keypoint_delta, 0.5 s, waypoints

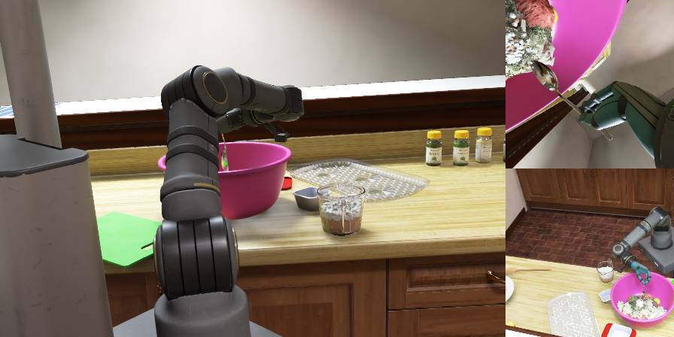R -95 199 1219, -36 12 93, -91 19 -38, 0, tips 14 32 104, 22 41 105, 6 42 105. Camera 414, -2 25 97, 100 6 0

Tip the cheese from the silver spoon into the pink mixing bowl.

R500500501t502523489i494487494m497489494
